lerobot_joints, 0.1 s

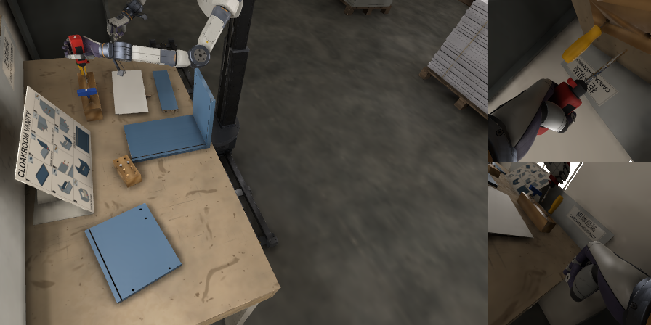R joints 50 44 -81 100 4 -26 63, 590 -80 935, 36 25 -90, 74 51 44, 0, tips 21 44 80, 18 47 124, 6 44 74, -10 40 66, -22 39 60. L joints 42 34 -27 68 -88 23 36, 803 319 1106, 98 20 -4, -20 97 13, 1, tips 14 -36 121, 21 -57 122, 4 -47 121, -13 -54 122, -28 -60 109. Torso joints 811. Base. Camera 679 1593 1888, -36 -54 -76, -91 38 16
{"right_j1.pos": 50.5, "right_j2.pos": 44.0, "right_j3.pos": -81.3, "right_j4.pos": 100.4, "right_j5.pos": 3.9, "right_j6.pos": -25.7, "right_j7.pos": 62.8, "right_grip.pos": 0, "right_thumb_x.pos": 21.1, "right_thumb_y.pos": 44.3, "right_thumb_z.pos": 80.4, "right_index_x.pos": 17.6, "right_index_y.pos": 47.1, "right_index_z.pos": 124.3, "right_middle_x.pos": 6.3, "right_middle_y.pos": 43.6, "right_middle_z.pos": 74.5, "right_ring_x.pos": -9.7, "right_ring_y.pos": 39.8, "right_ring_z.pos": 66.1, "right_little_x.pos": -22.1, "right_little_y.pos": 38.6, "right_little_z.pos": 59.9, "left_j1.pos": 41.8, "left_j2.pos": 34.1, "left_j3.pos": -26.6, "left_j4.pos": 68.2, "left_j5.pos": -87.6, "left_j6.pos": 22.8, "left_j7.pos": 36.5, "left_grip.pos": 1, "left_thumb_x.pos": 14.0, "left_thumb_y.pos": -36.3, "left_thumb_z.pos": 121.3, "left_index_x.pos": 20.9, "left_index_y.pos": -57.2, "left_index_z.pos": 122.3, "left_middle_x.pos": 4.3, "left_middle_y.pos": -46.7, "left_middle_z.pos": 121.1, "left_ring_x.pos": -12.6, "left_ring_y.pos": -54.0, "left_ring_z.pos": 121.8, "left_little_x.pos": -28.5, "left_little_y.pos": -60.4, "left_little_z.pos": 109.0, "t1.pos": 811.1, "forward.pos": 0.0, "left.pos": 0.0, "turn_left.pos": 0.0}

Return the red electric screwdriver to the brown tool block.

{"right_j1.pos": 50.4, "right_j2.pos": 44.1, "right_j3.pos": -81.2, "right_j4.pos": 100.5, "right_j5.pos": 3.8, "right_j6.pos": -25.8, "right_j7.pos": 62.8, "right_grip.pos": 0, "right_thumb_x.pos": 21.6, "right_thumb_y.pos": 45.4, "right_thumb_z.pos": 81.1, "right_index_x.pos": 17.5, "right_index_y.pos": 47.9, "right_index_z.pos": 124.9, "right_middle_x.pos": 6.3, "right_middle_y.pos": 43.5, "right_middle_z.pos": 74.4, "right_ring_x.pos": -9.8, "right_ring_y.pos": 39.8, "right_ring_z.pos": 66.0, "right_little_x.pos": -22.0, "right_little_y.pos": 38.5, "right_little_z.pos": 60.4, "left_j1.pos": 42.9, "left_j2.pos": 32.5, "left_j3.pos": -25.2, "left_j4.pos": 63.5, "left_j5.pos": -83.9, "left_j6.pos": 25.9, "left_j7.pos": 30.9, "left_grip.pos": 0, "left_thumb_x.pos": 14.6, "left_thumb_y.pos": -60.9, "left_thumb_z.pos": 111.4, "left_index_x.pos": 20.7, "left_index_y.pos": -45.9, "left_index_z.pos": 118.4, "left_middle_x.pos": 4.3, "left_middle_y.pos": -46.6, "left_middle_z.pos": 121.0, "left_ring_x.pos": -12.6, "left_ring_y.pos": -54.1, "left_ring_z.pos": 121.7, "left_little_x.pos": -28.2, "left_little_y.pos": -58.9, "left_little_z.pos": 108.8, "t1.pos": 811.2, "forward.pos": 0.1, "left.pos": 0.1, "turn_left.pos": 0.0}
